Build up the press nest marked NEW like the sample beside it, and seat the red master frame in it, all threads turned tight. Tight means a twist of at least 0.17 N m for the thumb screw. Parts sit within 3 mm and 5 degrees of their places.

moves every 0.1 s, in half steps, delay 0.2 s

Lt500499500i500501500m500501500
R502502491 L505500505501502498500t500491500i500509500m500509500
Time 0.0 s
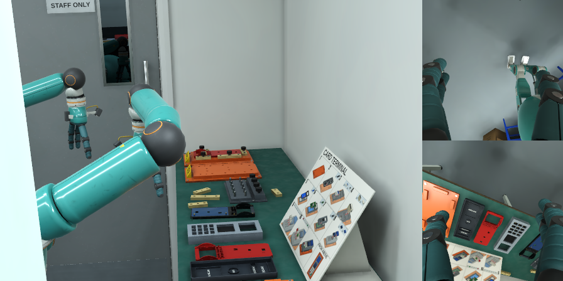C515 R455616584500600501449499586126t500425646i512574647m488574647e474570513 L389615671500600499552500414126t500575645i512426647m488426647e319581672

R506506476 L516500513506504492500t500488500i500512500m500512500
R510512456 L533500523513510486500t500489500i500511500m500511500
R513516439 L551498537520514481500t500491500i500511500m500511500
R515518430 L562494550527520477500t500493500i500511500m500511500
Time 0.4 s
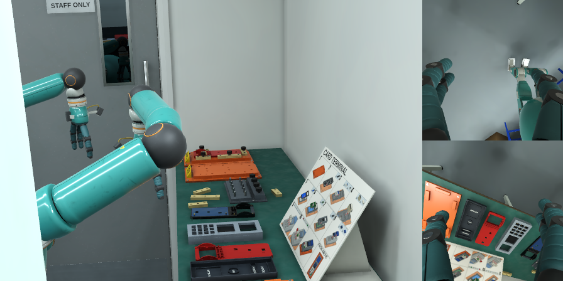C515 R456617581500600501449499586126t500425646i512574647m488574647e474571511 L391615673504600502550500413113t500566646i512436647m488436647e319581672

R517520428 L568488557532524473500t500494500i500511500m500511500
R515518428e501510423 L571480560536528472500t500494500i500511500m500511500
R515518428e497510422 L571474558539530476500t500494500i500511500m500511500
R515518428e494514421 L570466556544530477500t500493500i500511500m500511500
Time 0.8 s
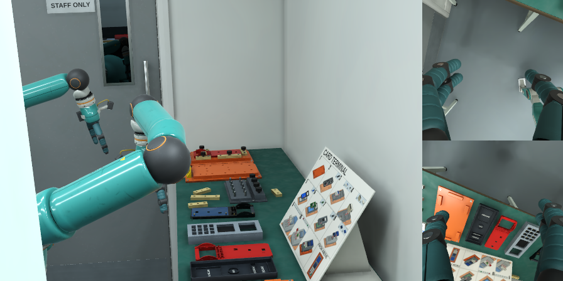C515 R459621566500600501449499586126t500425646i512574647m488574647e477574496 L405613684523595520536511408092t500557646i512448647m488448647e321580672

R515520428e491516424 L567462553546530478500t500492500i500511500m500511500
R515520430e486516421 L564456550547532482500t500491500i500512500m500512500
R515518430 L563452546547532484500t500491500i500512500m500512500
R515518430499500502500 L559448539550532485500t500491500i500512500m500512500
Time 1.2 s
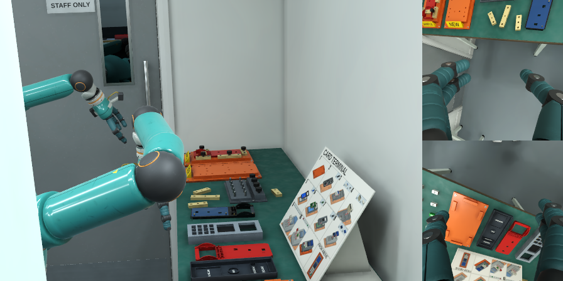C515 R462625550501600501449499586126t500425646i512574647m488574647e475577479 L421605697544580541519536409071t500549646i512461647m488461647e323579672

R517518430 L558444533553532489500t500491500i500513500m500513500
R517518428500500500500 L556442525555532490500t500489500i500513500m500513500
R515518428 L552440518556532492500t500488500i500512500m500512500
R515520430500500500500 L550440508557532496500t500487499i500506499m500506499
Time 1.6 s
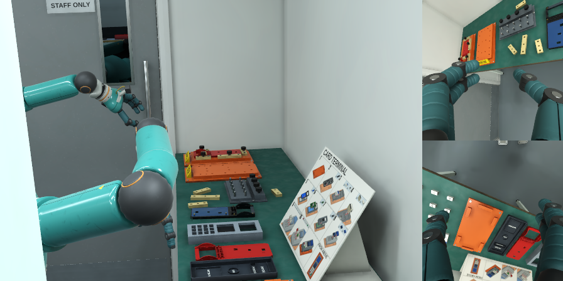C515 R466629534500600501449499586126t500425646i512574647m488574647e470581463 L434593706562557554503567426046t500538646i512475647m488475647e326579673

R515520430 L548440502559532497500t500487499i500504499m500504499
R515520430 L547442496559530497500t500493499
R515518430 L543444489562530499500t500491497i500509497m500509497
R516518432 L542448479562530501500t500497500i500501500m500501500
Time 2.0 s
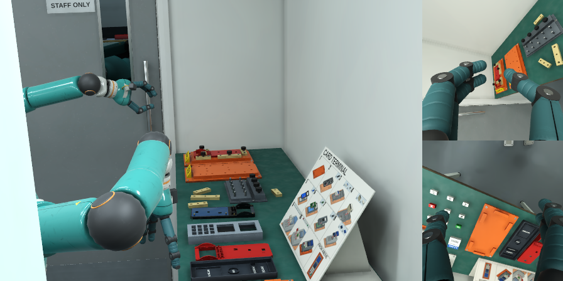C515 R469633519500600501449499586126t500425646i512574647m488574647e460584447 L446579707577531556491592462023t500523645i512483646m488483646e328579673

R514518434500500500500 L540452471563530503500t500497501
R511514448 L537458466561528503500t500499502
R508508465 L530466465558524502500t500496498i500503499m500503499e508496500
R505504480 L524476471548520502500t500483492i500513495m500513495e506494499
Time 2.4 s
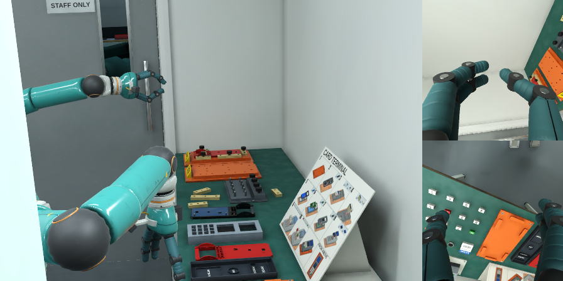C515 R472637504500600501449499586126t500425646i512574647m488574647e448586435 L455568702589508546486599510016t500519645i512486646m488486646e330579674

L517484477533514502500t500499500i500499501m500499501
L509492485519508501500
Li500492503m500492503
hold
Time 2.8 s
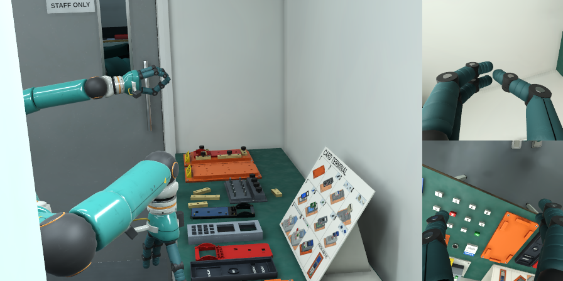C515 R472638500500600501449499586126t500425646i512574647m488574647e443587432 L460563696594496534488590542003t500511642i512491645m488491645e332578674

hold
hold
L502500500502500500500
L505498495506504500500
L509494485517508502500
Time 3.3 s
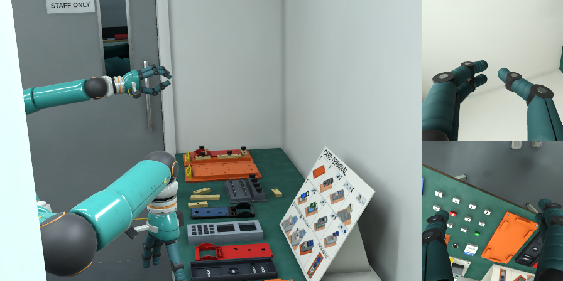C515 R472638500500600500449500586126t500425646i512574647m488574647e443587432 L460562696594496534488589544015t500516645i512485647m488485647e332578674

L513490476530512503500
L518490465542516502500
L519492452554520503500
R500502500 L520498441565526504500
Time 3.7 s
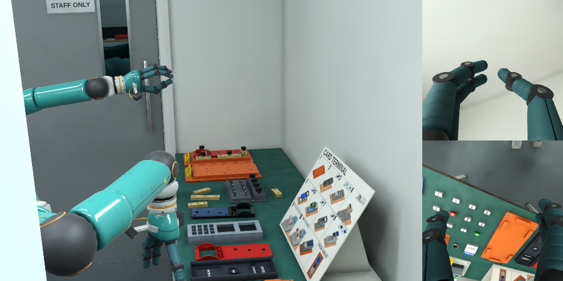C515 R472638500500600500449500586126t500425646i512574647m488574647e443587432 L462561692596492526491581559015t500516645i512485647m488485647e333578674

L521506429576530505500
L519522421584534507500
L514540416591538508500
L505560414597542508500
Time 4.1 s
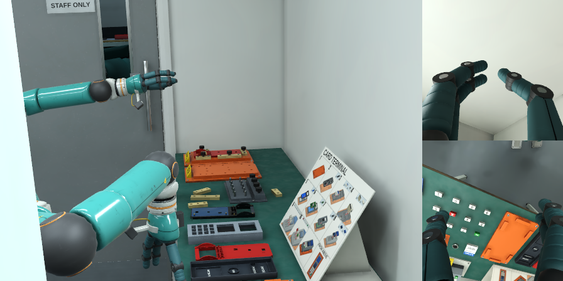C515 R472638500500600500449500586126t500425646i512574647m488574647e443587432 L467562675599490496507533594015t500516645i512485647m488485647e336578674

L498582418602546511500
L488602429602550513500
L475620444603554515500
L463634462601556517500
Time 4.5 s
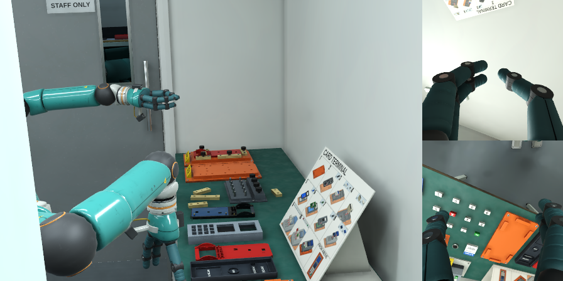C515 R472638500500600500449500586126t500425646i512574647m488574647e443587432 L467576658594509467535471589015t500516645i512485647m488484647e338578674

L453638485598558520500
L442636509593560524500
L433628529587562527500
L427616545578560532500e519508503
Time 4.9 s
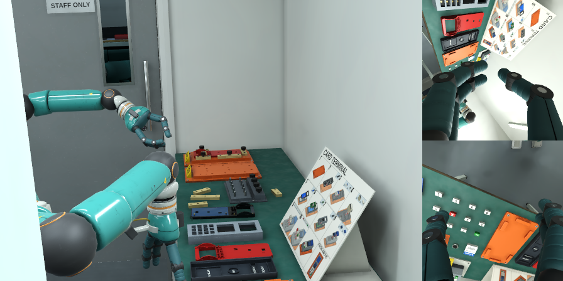C515 R472638500500600500449500586126t500425646i512574647m488574647e443587432 L458606652571552453568432527015t500516645i512485647m488484647e342578674

L424598559570554534500
L426580564561550536500
L430560565553544536500
L437544561544538534500
